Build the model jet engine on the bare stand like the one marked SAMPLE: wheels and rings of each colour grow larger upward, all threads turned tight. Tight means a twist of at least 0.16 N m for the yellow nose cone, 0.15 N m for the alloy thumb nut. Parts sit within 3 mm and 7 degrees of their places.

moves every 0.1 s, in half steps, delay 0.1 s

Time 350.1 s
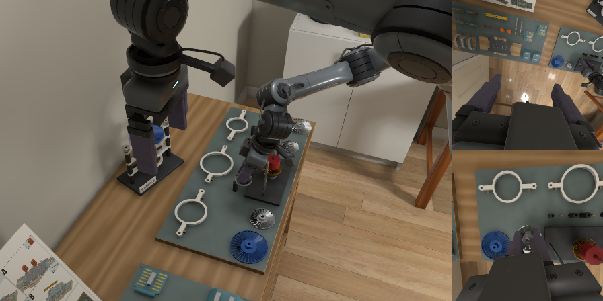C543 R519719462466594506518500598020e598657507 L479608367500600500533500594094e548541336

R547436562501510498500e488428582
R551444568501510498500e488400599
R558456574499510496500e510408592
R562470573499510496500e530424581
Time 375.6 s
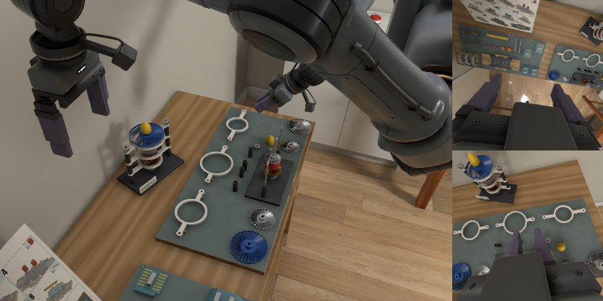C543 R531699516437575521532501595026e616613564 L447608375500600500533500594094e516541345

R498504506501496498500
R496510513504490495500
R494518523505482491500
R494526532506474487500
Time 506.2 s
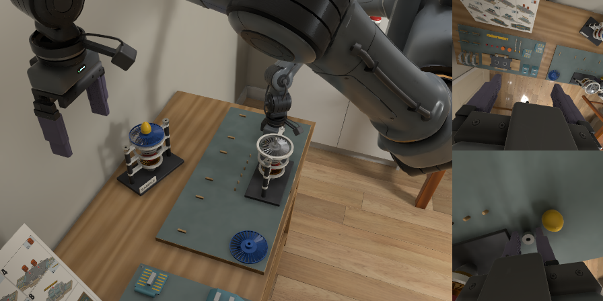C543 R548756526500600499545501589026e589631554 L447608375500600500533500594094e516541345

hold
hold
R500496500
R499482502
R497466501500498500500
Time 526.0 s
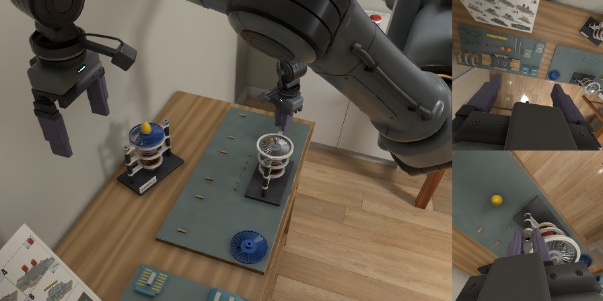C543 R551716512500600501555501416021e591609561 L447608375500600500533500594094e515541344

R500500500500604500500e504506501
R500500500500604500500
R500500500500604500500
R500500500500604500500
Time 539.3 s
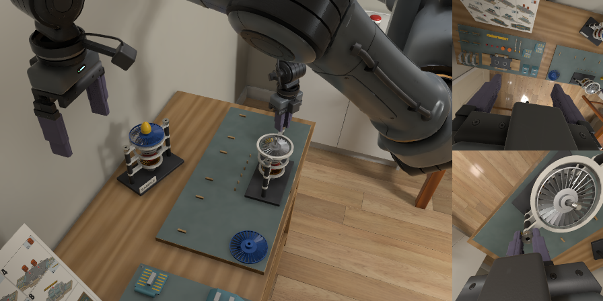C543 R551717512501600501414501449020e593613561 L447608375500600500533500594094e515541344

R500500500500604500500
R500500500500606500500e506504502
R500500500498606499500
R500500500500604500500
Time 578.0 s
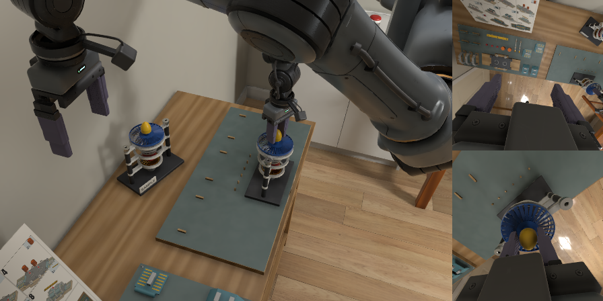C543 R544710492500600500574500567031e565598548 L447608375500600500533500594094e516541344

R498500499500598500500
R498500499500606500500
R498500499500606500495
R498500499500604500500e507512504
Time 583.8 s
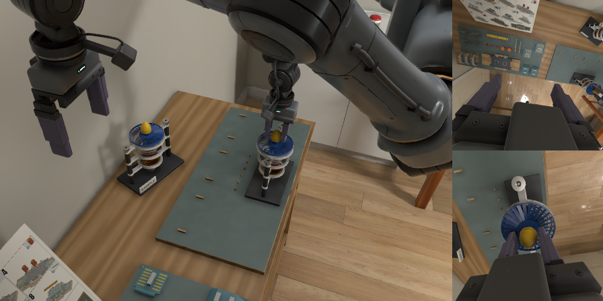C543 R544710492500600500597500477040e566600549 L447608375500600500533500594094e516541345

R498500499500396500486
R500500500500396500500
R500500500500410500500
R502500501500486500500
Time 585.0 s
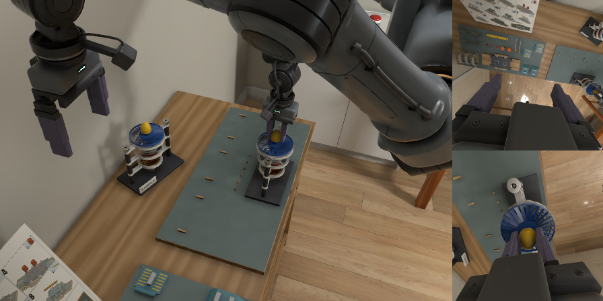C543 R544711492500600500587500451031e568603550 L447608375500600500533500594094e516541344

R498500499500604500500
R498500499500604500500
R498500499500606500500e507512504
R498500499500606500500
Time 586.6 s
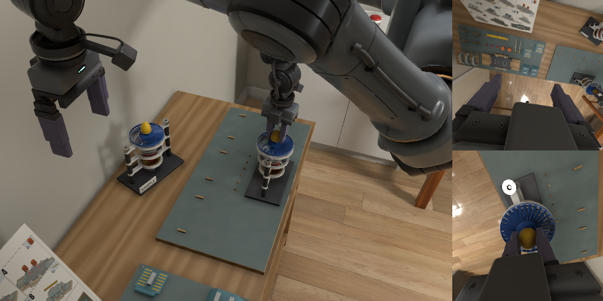C543 R544711492500600500417500556031e574614552 L447608375500600500533500594094e516541344

R499500502500604500510e494490498
R499500502500604500509
R499500502500598500500
R500500500500560500500
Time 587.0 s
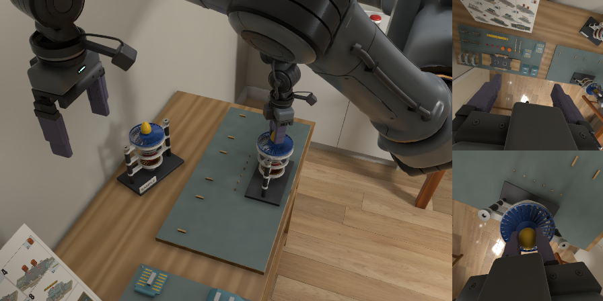C543 R544711492500600500484500599031e574614552 L447608375500600500533500594094e516541345

R501500498500520500500
hold
hold
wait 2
R500502500500454500500e494490498
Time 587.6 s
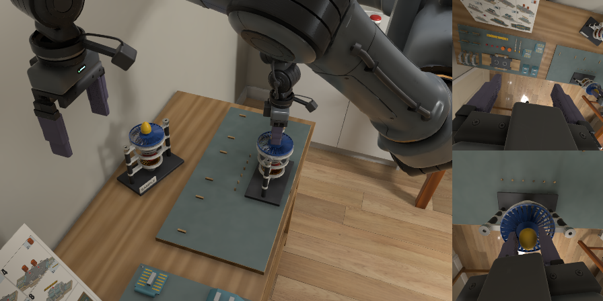C543 R544711492500600500511500599040e574616552 L447608375500600500533500594094e516541345

R500500500500410500500
R499500502500398500500
R502500501500396500500e494486500
R500500500500394500500
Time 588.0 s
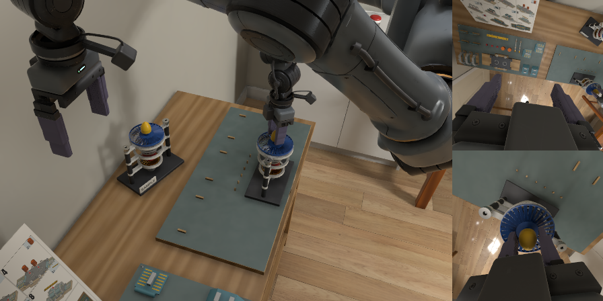C543 R544711492500600500458500591040e573614552 L447608375500600500533500594094e515541344

R498500499500396500500
R500500500500396500500
R500500500499396502500e493486496
R500500500499396502500
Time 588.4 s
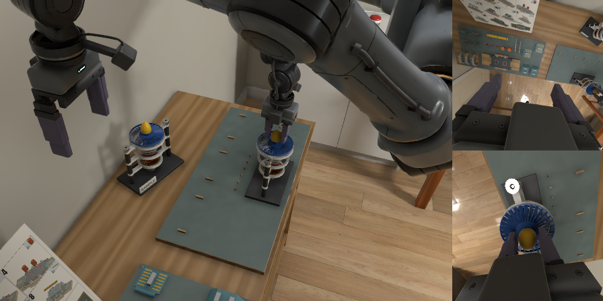C543 R544711492500600500405500532040e572611552 L447608375500600500533500594094e516541344

R500498500500396500500
R500498500502396501500e491484497
R500500500500396500500
R500500500500396500500
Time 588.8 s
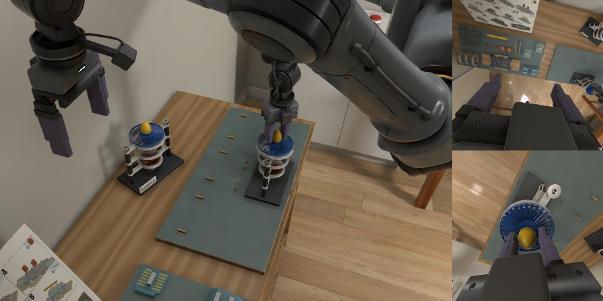C543 R544711492500600500411500454040e570608551 L447608375500600500533500594094e516541344

R500500500500396500500e491486495
R501500498500396500500
R500500500500394500500
R500500500500396500500e491484495
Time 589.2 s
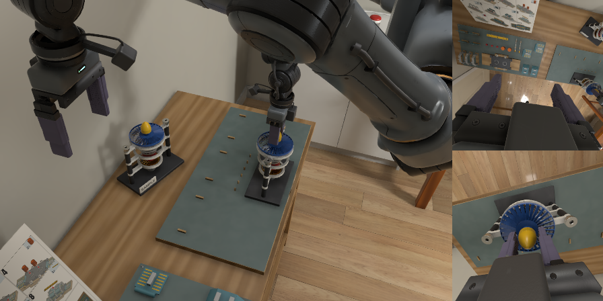C543 R544711492500600500472500404040e568605551 L447608375500600500533500594094e515541344

R500500500500396500500
R500500500500396500500
R500500500500396500500e491482497
R500500500500396500500e494490498
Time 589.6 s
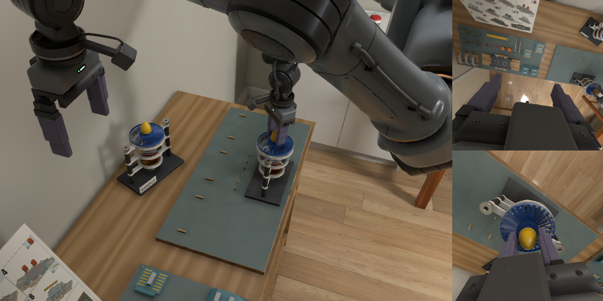C543 R544711491500600500551500414040e566602550 L447608375500600500533500594094e515541344

R500500500500396500500e503502505
R500500500500396500500
R499500502500396500500
R498500499500396500500e503506503
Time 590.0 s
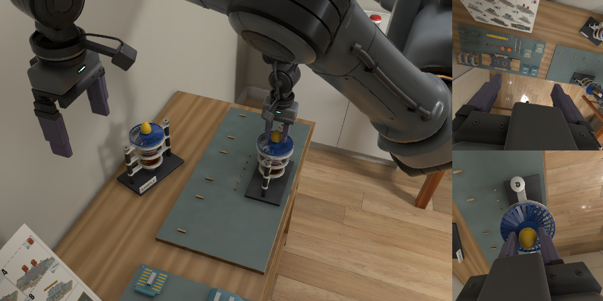C543 R544711492500600500597500477040e566601549 L447608375500600500533500594094e516541345

R500500500500396500486
R502500501500396500500
R500500500500410500500
R500500500500486500500
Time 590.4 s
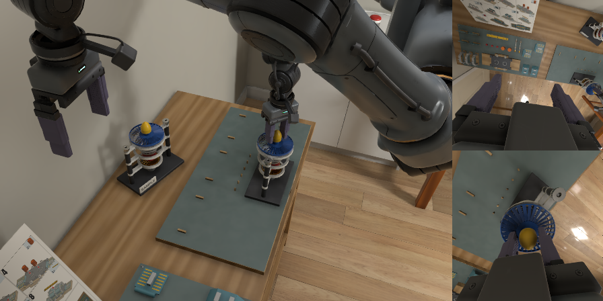C543 R544711492500600500584500555040e565600549 L447608375500600500533500594094e516541345

R500500500500564500500
R498500499500598500500e506510506
R498500499500606500500
R498500499500606500500
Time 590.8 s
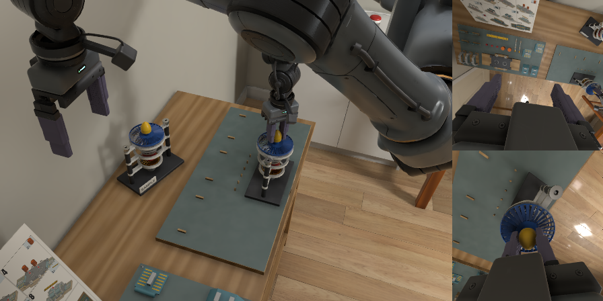C543 R544711492501600500595499530031e566601549 L447608375500600500533500594094e516541345

R498500499500604500500
R498500499500604500500
R498500499500604500500e508510507
R498500499500604500500
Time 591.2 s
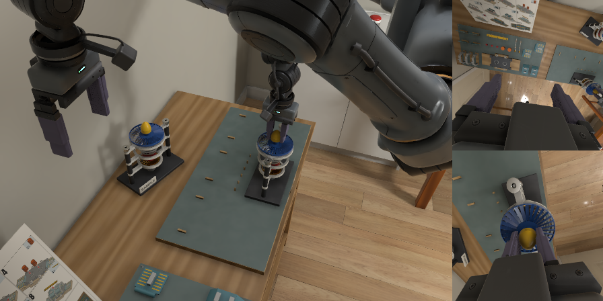C543 R544711492500600500587500451031e569605551 L447608375500600500533500594094e516541344

R498500499500604500500
R498500499500604500500
R498500499500604500500e507510504
R498500499499604502500
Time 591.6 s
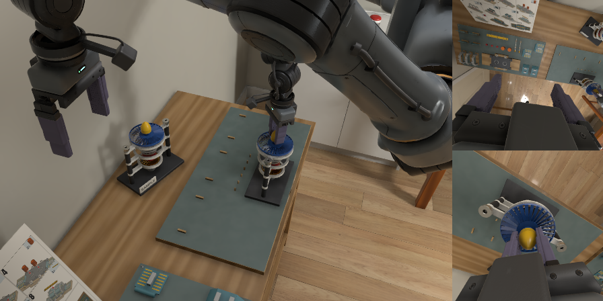C543 R544711492500600500525500403031e570609551 L447608375500600500533500594094e516541344

R498500499500606500500
R498500499500606500500e507512504
R498500499499604502500
R498500499500604500500
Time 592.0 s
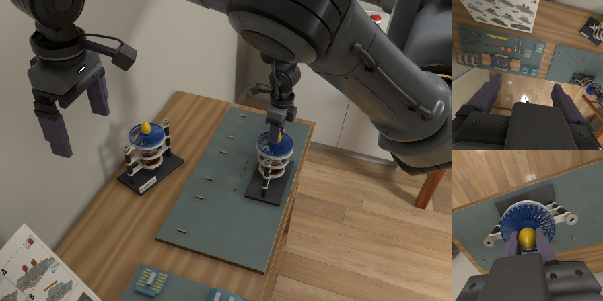C543 R544711492500600500447500415031e572611552 L447609375500600500533500594094e516541344

R498500499500604500500e504508501
R498500499499604502500
R498500499500604500500
R498500499500606500500
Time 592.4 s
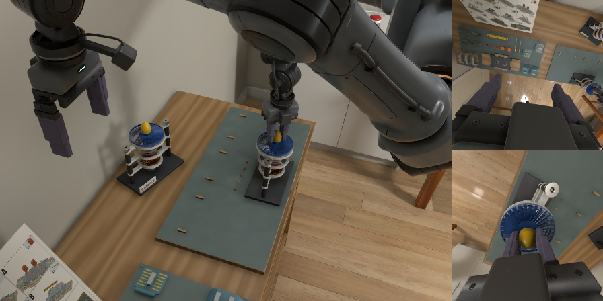C543 R544711492500600500402500479031e573614552 L447608375500600500533500594094e516541344

R498500499499606502500e506506502
R498500499500608500500e494488500
R499500502500608500500
R497500501500608500500e502502501
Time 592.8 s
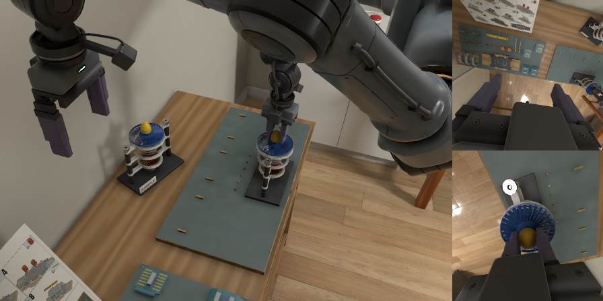C543 R544711491500600500417500555031e573614552 L447608375500600500533500594094e516541344

R497500501500606500500
R498500499500606500500
R499500502500600500500e506508502
R499500502500564500500
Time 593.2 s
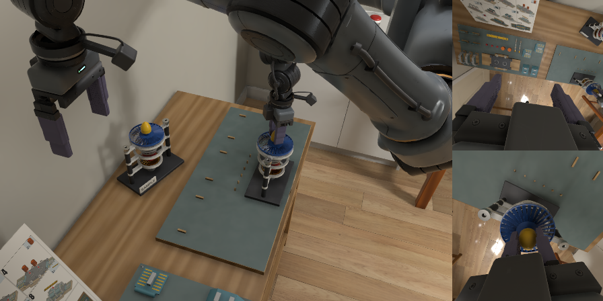C543 R544711491501600500482500598031e574616552 L447608375500600500533500594094e515541344

hold
hold
R500500500
R500500500500502500510
R500500500500502500509
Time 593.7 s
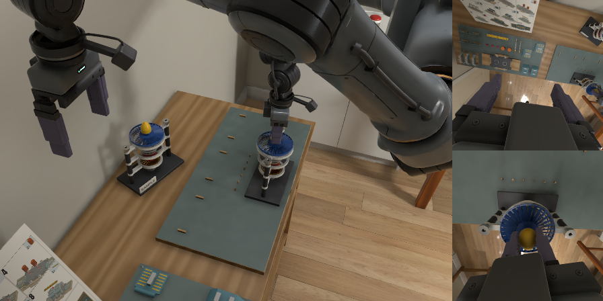C543 R544711492501600500509500600031e575616552 L447608375500600500533500594094e516541344

hold
hold
hold
hold
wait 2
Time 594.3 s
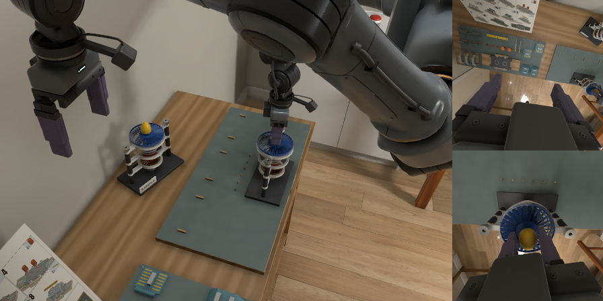C543 R544711492500600500510500599040e575616552 L447608375500600500533500594094e516541344

R500478500e495478503
R500454500e488450504
R499436502e486430504
R500428500500500500500e487424500
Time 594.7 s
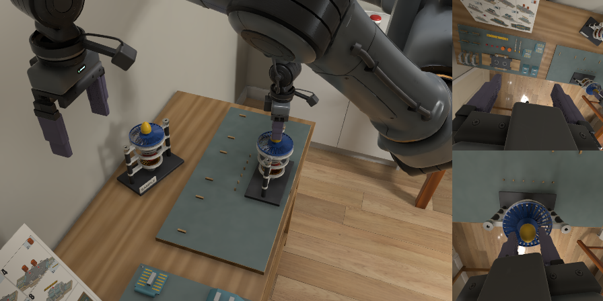C543 R544704492500600500510500599040e573611553 L447608375500600500533500594094e516541344

R500438500e492434499
R500456500e496458499
R501476498
hold
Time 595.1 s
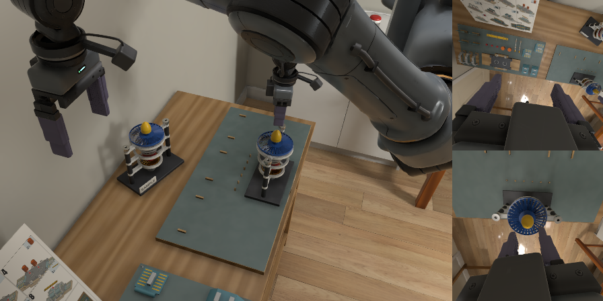C543 R544692492500600500510500599040e572597553 L447608375500600500533500594094e516541345

hold
hold
hold
hold
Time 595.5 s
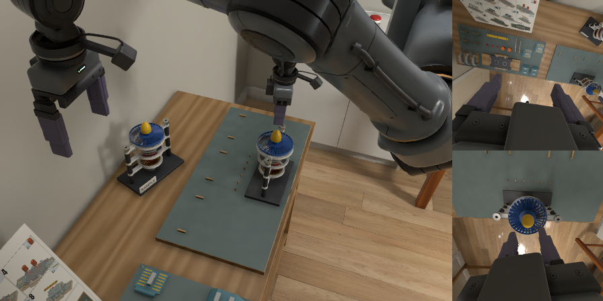C543 R544692492500600500511500599040e572597553 L447608375500600500533500594094e515541344

hold
hold
hold
hold
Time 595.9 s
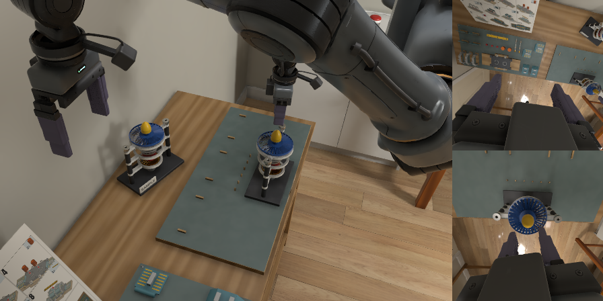C543 R544692491500600500510500599040e572597553 L447608375500600500533500594094e515541344

done
